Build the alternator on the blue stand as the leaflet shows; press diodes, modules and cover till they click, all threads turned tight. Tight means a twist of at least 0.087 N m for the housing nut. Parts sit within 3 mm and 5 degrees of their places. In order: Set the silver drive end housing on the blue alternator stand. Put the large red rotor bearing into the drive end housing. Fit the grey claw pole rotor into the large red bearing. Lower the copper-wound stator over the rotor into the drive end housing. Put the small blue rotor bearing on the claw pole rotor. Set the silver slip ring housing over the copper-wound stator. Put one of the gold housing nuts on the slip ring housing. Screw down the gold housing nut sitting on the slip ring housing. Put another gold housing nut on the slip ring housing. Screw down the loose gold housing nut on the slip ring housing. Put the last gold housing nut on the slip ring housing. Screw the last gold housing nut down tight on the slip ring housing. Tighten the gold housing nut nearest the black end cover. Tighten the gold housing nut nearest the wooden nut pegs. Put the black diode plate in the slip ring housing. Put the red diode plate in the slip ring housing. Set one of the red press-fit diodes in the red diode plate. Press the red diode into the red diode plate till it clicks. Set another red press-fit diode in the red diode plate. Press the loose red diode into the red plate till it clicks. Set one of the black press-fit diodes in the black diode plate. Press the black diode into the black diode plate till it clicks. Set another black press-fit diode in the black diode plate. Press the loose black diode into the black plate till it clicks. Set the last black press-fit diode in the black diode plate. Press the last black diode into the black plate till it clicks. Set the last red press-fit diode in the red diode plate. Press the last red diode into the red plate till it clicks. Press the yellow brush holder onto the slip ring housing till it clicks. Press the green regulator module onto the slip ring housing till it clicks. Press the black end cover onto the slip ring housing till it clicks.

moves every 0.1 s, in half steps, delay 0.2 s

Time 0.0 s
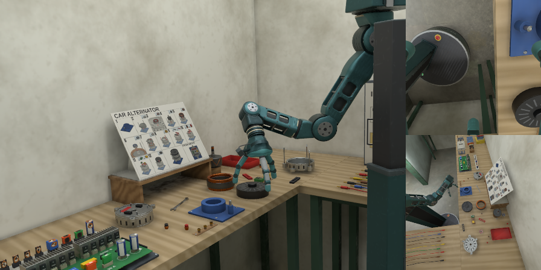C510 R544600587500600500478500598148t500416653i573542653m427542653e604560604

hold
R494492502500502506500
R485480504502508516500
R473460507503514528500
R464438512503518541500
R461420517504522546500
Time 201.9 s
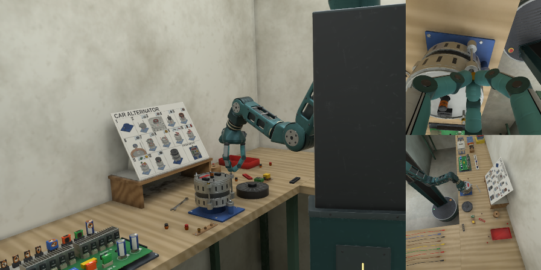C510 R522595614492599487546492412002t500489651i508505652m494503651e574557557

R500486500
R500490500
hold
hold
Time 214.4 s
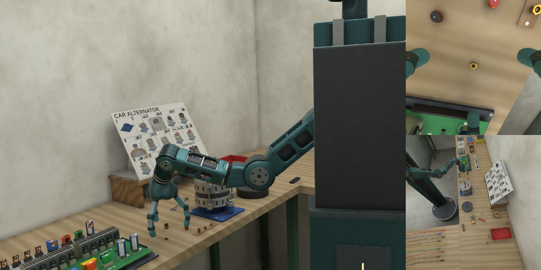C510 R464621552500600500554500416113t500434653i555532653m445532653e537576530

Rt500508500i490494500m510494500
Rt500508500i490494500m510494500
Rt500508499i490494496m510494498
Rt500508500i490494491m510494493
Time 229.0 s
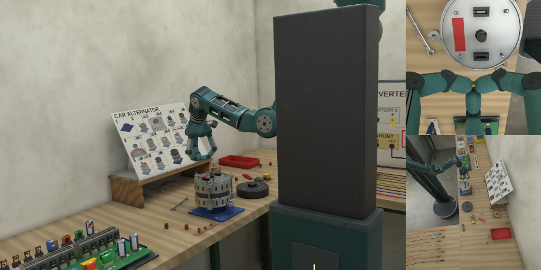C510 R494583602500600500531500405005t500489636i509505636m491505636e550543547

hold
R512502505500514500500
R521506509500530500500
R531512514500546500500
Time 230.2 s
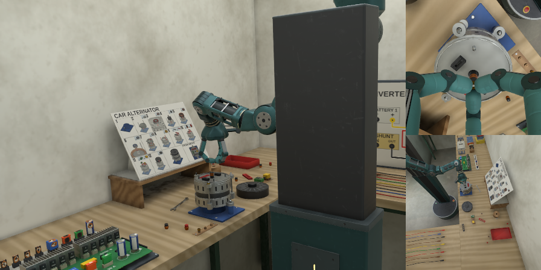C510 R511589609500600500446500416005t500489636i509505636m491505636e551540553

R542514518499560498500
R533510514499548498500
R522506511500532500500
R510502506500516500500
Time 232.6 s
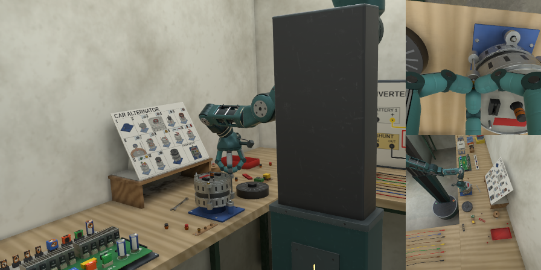C510 R521600614500600500409500458005t500489636i510506636m491505636e551534560

R502502499
hold
R501500502
R501500502t500501499i499498499m503497497
Ri499498499m502498497
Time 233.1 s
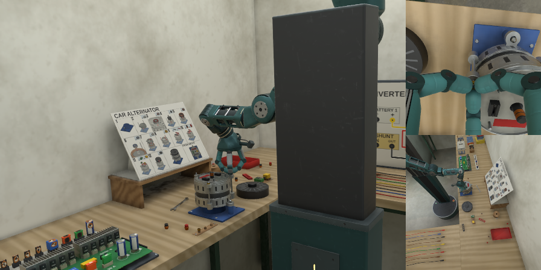C510 R521601614500600500409500458005t500489636i509505636m491505636e551534560

R500500500i499498499m502498497
Ri499498499m502498497
Ri498498499m502498498
Ri498498499m502498498
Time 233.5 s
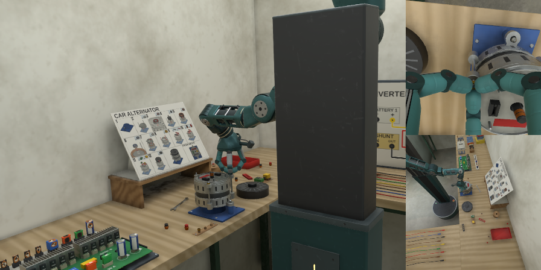C510 R521601614500600500409500458005t500489636i510506636m491505635e551534560

Ri498498499m503498498
Ri499498499m502498499
Rt500501500i500499500m501499500
Rt500499500i501500500m499500500
Rt500498500i501501500m499501500
Rt500497500i502501500m498501500
Rt500496500i504502500m496502500
Rt500496500
Rm497502501
R500498500
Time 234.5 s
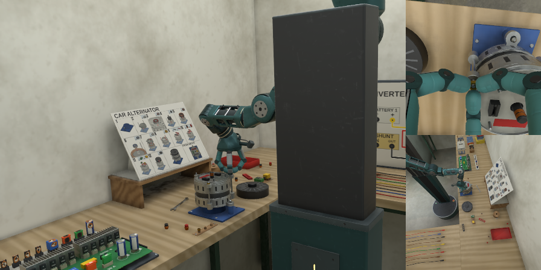C510 R521601614500600500409500458011t500486636i512507636m488507635e551534560

R500488500t500500501
R500476500
R502470499
R502468499
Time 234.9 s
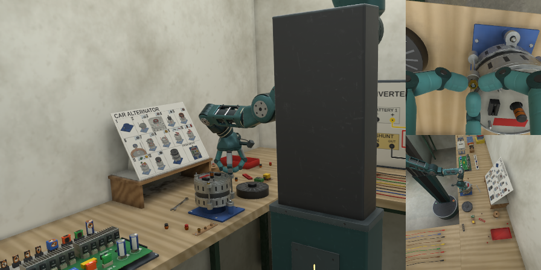C510 R521599614500600500409500458016t500484636i514508636m486508636e551534560

R500480500
R500494500
hold
hold
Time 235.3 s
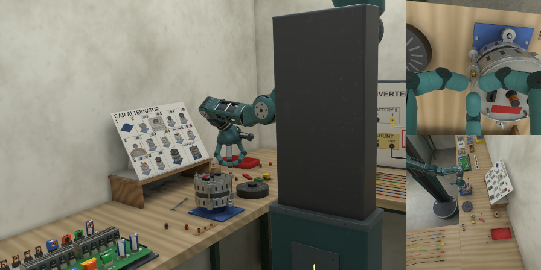C510 R522594614500600500409500458016t500484637i514508636m486508636e552535560

hold
R500488500
R499478498
R499482498
hold
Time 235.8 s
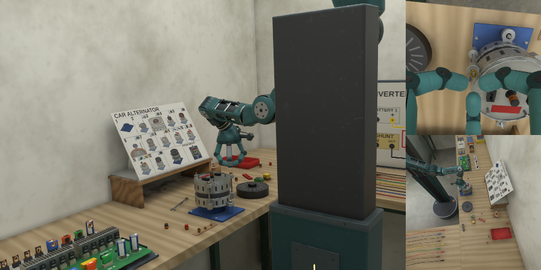C510 R521592614500600500409500458016t500484637i514508636m486508636e552535560

hold
hold
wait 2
R502500501
hold
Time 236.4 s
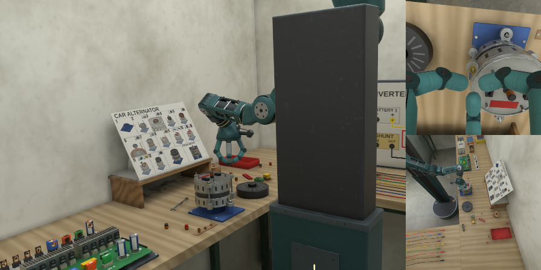C510 R521591614500600500409500458016t500484637i514508636m486508636e552535560

R501500502
hold
hold
Rt500499500i501500501
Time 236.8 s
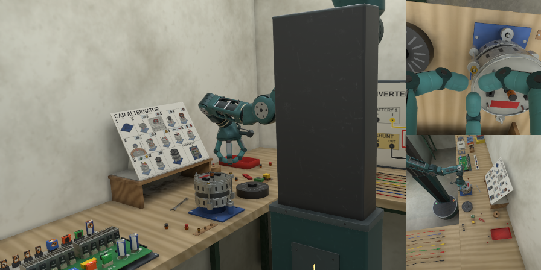C510 R522591614500600500409500458016t500484637i514508636m486508636e552534560

Rt500492506i507504507m493504507
Rt500471516i525514517m475514517
Rt500450518i544526518m456526518
Rt500444509i547527510m453527510
Rt500459500i539522500m462522500
Rt500478497
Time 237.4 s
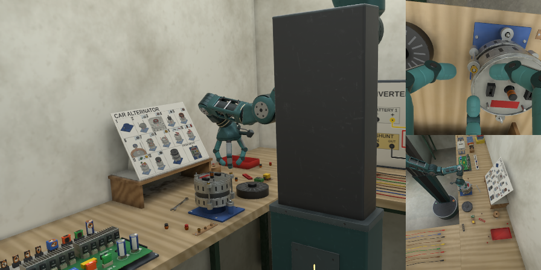C510 R522591614500600500409500458085t500448655i544525655m457525655e552534560

hold
Ri503502499m496502499
Rt500504500i498499500m502499500
Rt500510500i495497500m505497500
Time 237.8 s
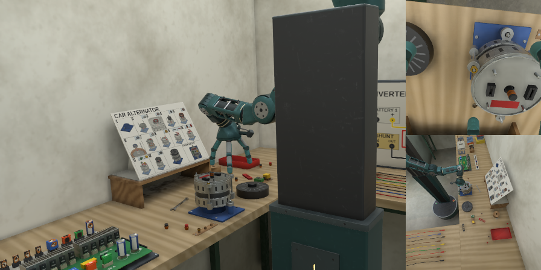C510 R522591614500600500409500458148t500416653i573542652m427542652e552534560

Rt500507500m505497500
Ri496498500m504498500
Rt500501500i496498500m504498500
Ri496498500m504498500
Rt500502500i496498500m504498500
Rt500502500i496498500m504498500
Rt500503500i496498500m504498500
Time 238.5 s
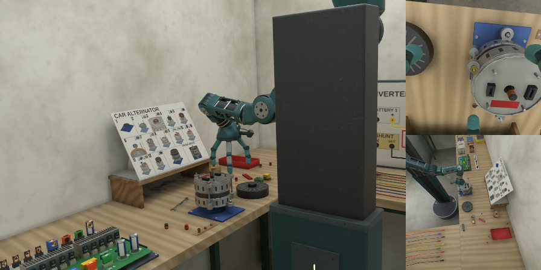C510 R522591614500600500409500458130t500426653i563536653m437536653e552534560

Ri496498500m504498500
Rt500503500i496498500m504498500
Rt500503500i496498500m504498500
Rt500503500i496498500m504498500
Rt500503500i496498500m504498500
Rt500503500i496498500m504498500
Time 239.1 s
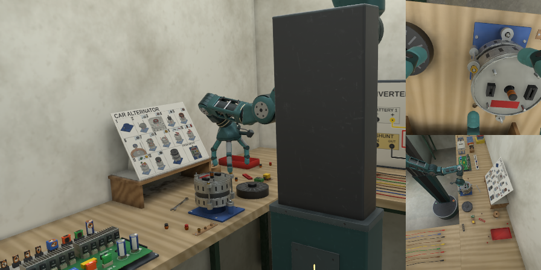C510 R522591614500600500409500458115t500432653i556532653m444532653e552534560

Rt500504500i496498500m504498500
Rt500504500i496498500m504498500
Rt500504500i496498500m504498500
Rt500504500i496498500m504497500
Rt500504500i496498500m504497500
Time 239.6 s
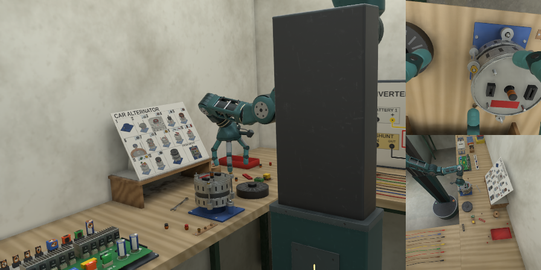C510 R522591614500600500409500458106t500436653i552530653m448530652e552534560

Rt500504500i496498500m504497500
Rt500504500i496498500m504497500
Rt500504500i496498500m504497500
Rt500504500i496498500m504497500
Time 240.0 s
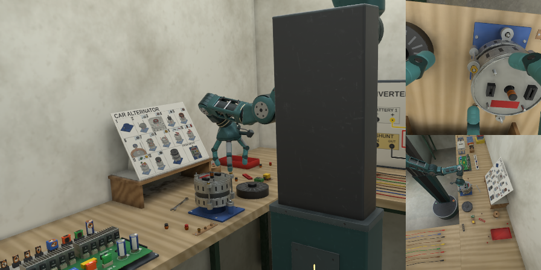C510 R522591614500600500409500458096t500441653i548528652m453527652e552534560

Rt500504500i496498500m504497500
Ri496498500m504497500
Rt500504500i496498500m504498500
Rt500504500i496497500m504498500
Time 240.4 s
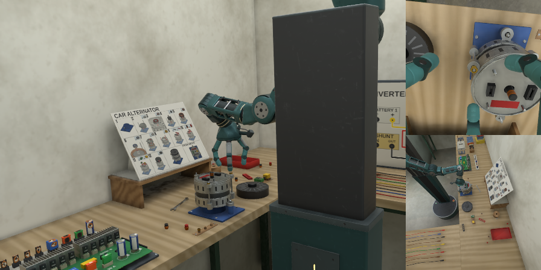C510 R522591614500600500409500458086t500445653i543525652m458524652e552534560

Rt500504500i496497500m504498500
Rt500505500i496497500m504498500
Rt500505500i496497500m504497500
Rt500505500i496497500m504497500
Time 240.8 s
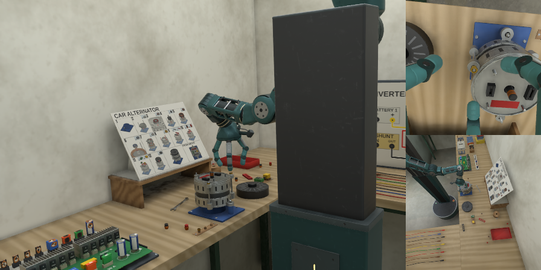C510 R522591614500600500409500458076t500450653i539522653m462522652e552534560

Rt500505500i496497500m504497500
Rt500506500i496497500m504497500
Rt500506500i495497500m504497500
Rt500506500i495497500m504497500
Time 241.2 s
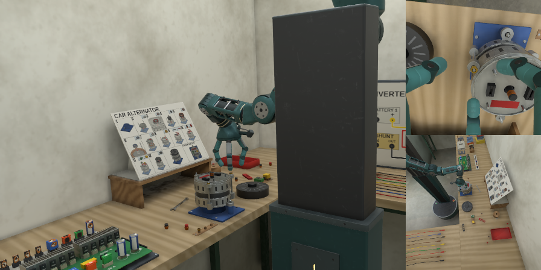C510 R522591614500600500409500458065t500456653i534520653m467519653e552534560

Rt500506500i495497500m504497500
Rt500506500i495497500m504497500
Rt500506500i495497500m504497500
Rt500506500i495497500m504497500
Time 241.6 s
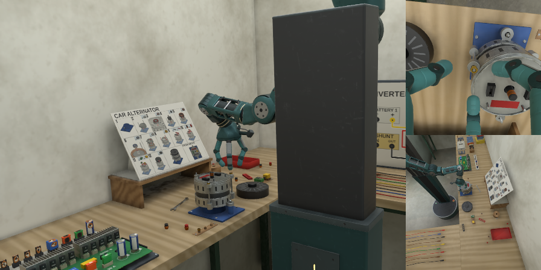C510 R522591614500600500409500458052t500464653i529517653m472516653e552534560

Rt500506500i495497500m504497500
Rt500506500i495497500m504497500
Rt500506500i495497500m504497500
Rt500506500i495497500m504497500
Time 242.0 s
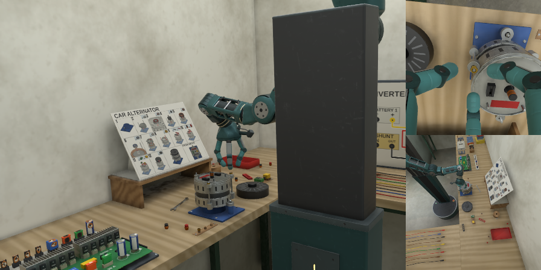C510 R522591614500600500409500458039t500471653i523513653m476514653e552534560

Rt500506500i495497500m504497500
Rt500506500i495497500m505497500
Rt500506500i495497500m505497500
Rt500506500i495497500m505497500
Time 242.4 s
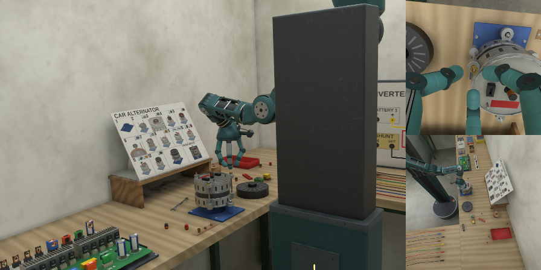C510 R522591614500600500409500458026t500479653i517510653m481511653e552534560

Rt500506500i495497500m505497500
Rt500506500i495497500m505497500
Rt500506500i495497500m505497500
Rt500502499i498499499m501499499
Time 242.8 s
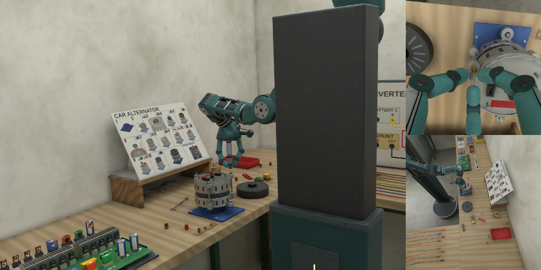C510 R522591614500600500409500458012t500486653i512507653m487508653e552534560

Rt500507497i492495496m508495496
Rt500501500i499500500m502499500
hold
R500500500501498502500t500499501
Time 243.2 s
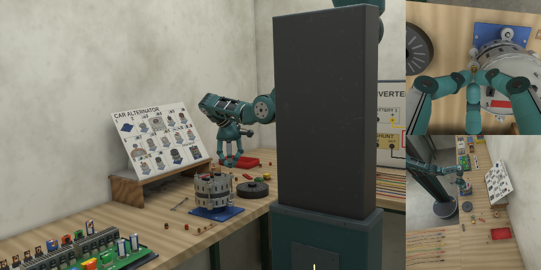C510 R522591614500600500409500458001t500491652i507504651m492505651e552534560

R502502499501482502500
R502504499500462500500
R499506498500444500500
R500508500500432500500
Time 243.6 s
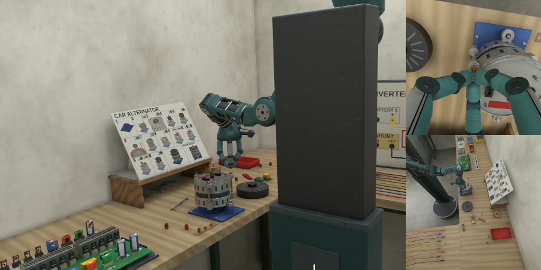C510 R522591614500600500416500446004t500490653i508505653m491505653e553538558

R502508499500428500500
R502508499500428500500
R500508500500426500500
R500508500501426502500
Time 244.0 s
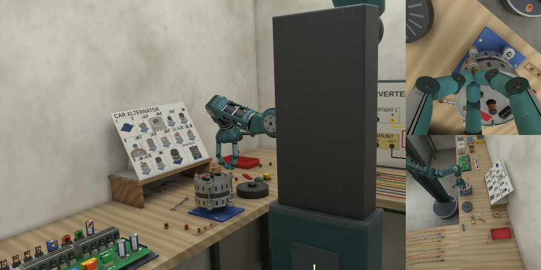C510 R522593614500600499455499411004t500490653i508505653m491505653e559546552

R502508499502426501500
R502508499502428499500
R502506499500440500500
R500506500500454500500
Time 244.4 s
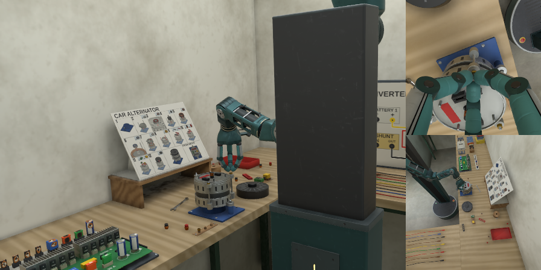C510 R522595614500600500508500400004t500490653i508505653m491505653e566552549

R500504500500474500500
hold
hold
R502500499500500500500
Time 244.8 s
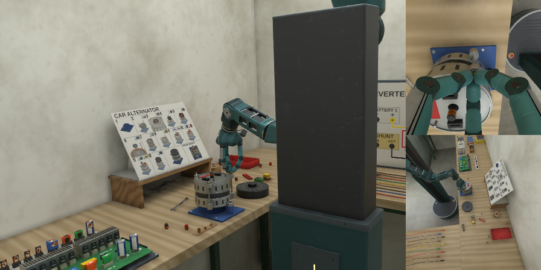C510 R521595614500600500530500405004t500490653i508505653m491505653e568553548

hold
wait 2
R500514500
R499524498500508500500
R499520498498548501500
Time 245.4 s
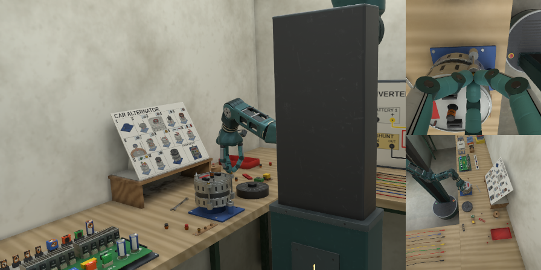C510 R522596614500600500530500405004t500490653i508505653m491505653e568554548

R501518498498592501500
R500516500498612499500i498499499
R500514500498618499500m500500501
R501510502499618496500i497498498
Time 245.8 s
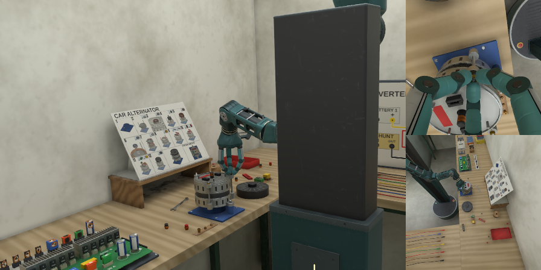C510 R521598614498600500486500401006t500488653i511506654m492505651e563550550

R502506501499602496500t500503498
R502496501499522498500t500504498i496498498
R502486499499436498500i496497498m498501502
R501486498500392500500t500504498i495497497
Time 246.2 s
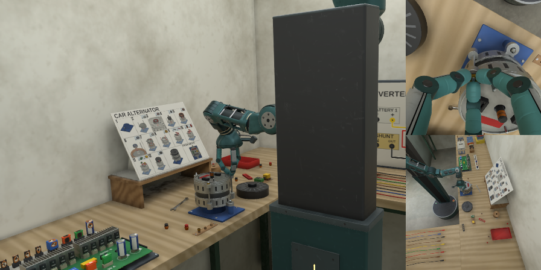C510 R521597614499600500423499436007t500488653i511506653m492505652e556541556

R501494498502384499500
R504500499502384499500t500500501i499500500
R502502501500392500500t500499501i501501501m501500499
R501512504501432502500
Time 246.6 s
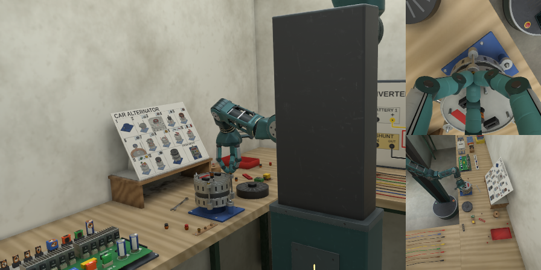C510 R521596614500600499490499401002t500491651i507504651m490506653e565552549

R501522502501484502500t500499500
R499518498500544500500
R501516498498592499500
R500514500498614499500
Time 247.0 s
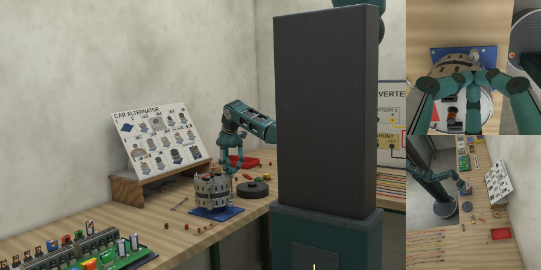C510 R521597614499600500524500403006t500490653i510506653m491505652e567553548

R501512502499620498500t500502499m500500501
R501510502499620496500t500503499i497498499
R502506501499604496500m498501503
R502496499501524496500t500504499i496497498
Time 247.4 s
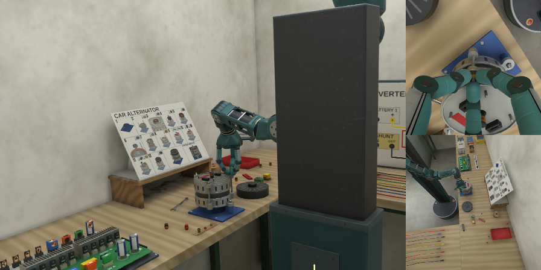C510 R521598614498600500446499416006t500488653i511506653m493504651e557544554

R502486499501436498500i495497498
R501488498500394500500t500504498m498501502
R504492499500386500500i495497497m499500500
R504498499502384499500t500500499i498499499m500500499
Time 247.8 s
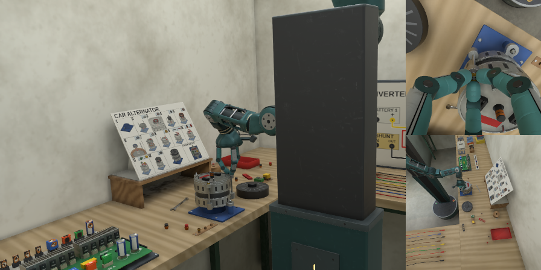C510 R521596614499600499449499414004t500490653i509505653m491505653e560547552

R502504501502392499500t500499501i501500500
R502514501502432499500t500499501m501500499
R502522501500484500500
R499518498500544500500i501501501
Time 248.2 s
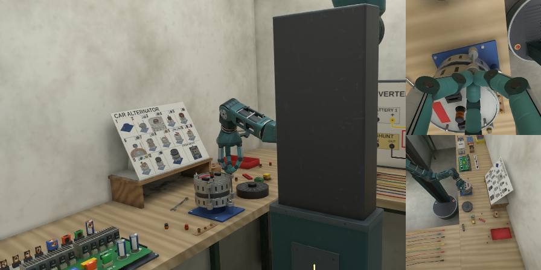C510 R521596614500600500526500403003t500491652i508504652m491505653e568554548

R499516498498592499500
R500516500498614499500
R500514500499620498500
R500510500499620498500t500502499
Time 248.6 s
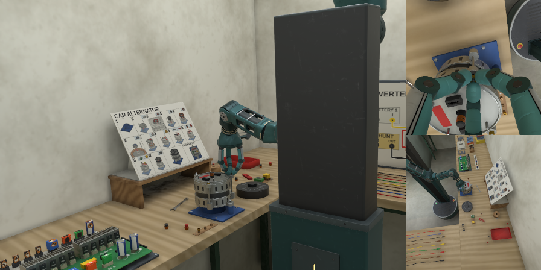C510 R521598614499600499487499401006t500488653i510506653m492505652e563550550

R502506501499604496500t500503498i497498498m499501502
R504496501499524496500i496498498m498501503
R502486499499436498500t500504498m498501503
R501486498502394499500i495497498
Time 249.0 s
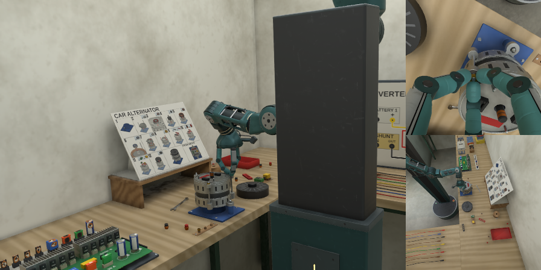C510 R521598614499600500423499436007t500488653i512507654m492505652e556541556

R503492497502386499500
R506500498502384499500t500499500i499499499m500500499
R502502501502392499500i501500500m501500499
R501502502502432499500t500499501
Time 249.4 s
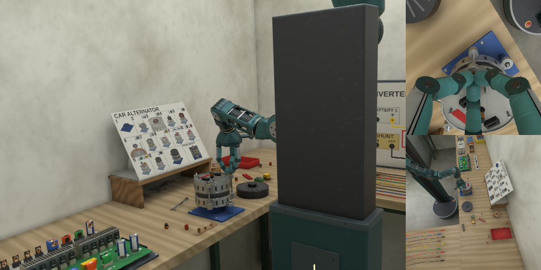C510 R521596614499600499489499401003t500491652i508504652m491505654e565552549

R501500502
R500500500500496500500
hold
hold
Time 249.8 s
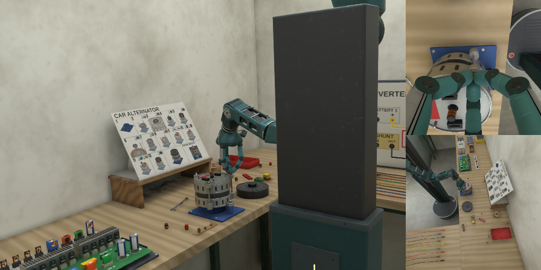C510 R521596614500600500530500405004t500490653i508505652m491505653e568554548

hold
hold
R502502499
hold
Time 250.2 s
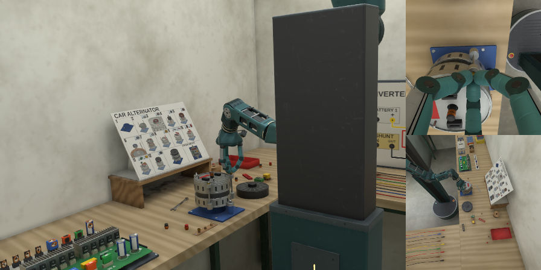C510 R521596614500600500530500405004t500490653i508505652m491505653e568554548

hold
hold
R500512500
R500522500500508500500
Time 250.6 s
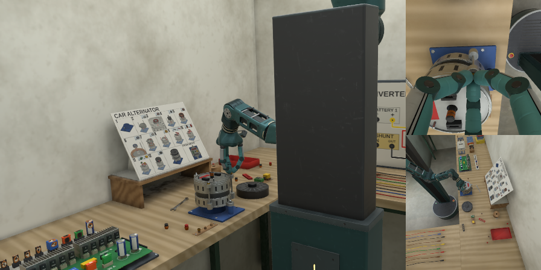C510 R522596614500600500530500405004t500490653i508505652m491505653e569554548

R501518498498548501500
R501518498498592499500
R500516500498612499500t500501499
R500514500499618498500
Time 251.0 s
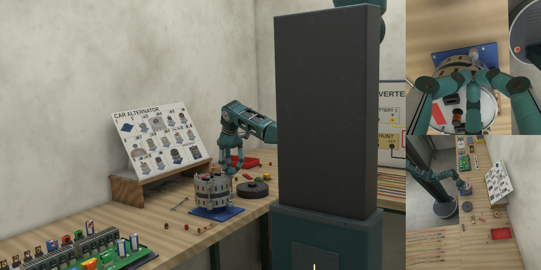C510 R522597614499600500496500400006t500488654i510506653m492505652e565552549

R501512502499618496500t500503498
R502508501499602496500t500504498
R504498501499522498500i497498499m498501502
R502488499499436498500t500504498
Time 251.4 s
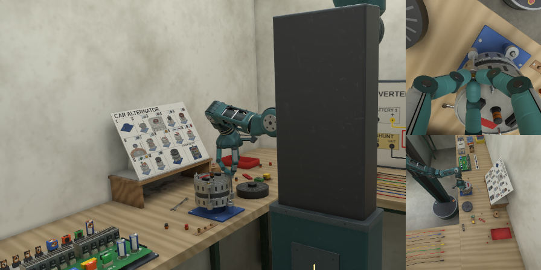C510 R521598614499600500424499435006t500488653i511506653m492504652e555541556

R501488498499392498500t500504499i496498499m499501501
R503494497500384500500
R504498499501384502500t500499501i499500500
R502502501502392501500m501500500
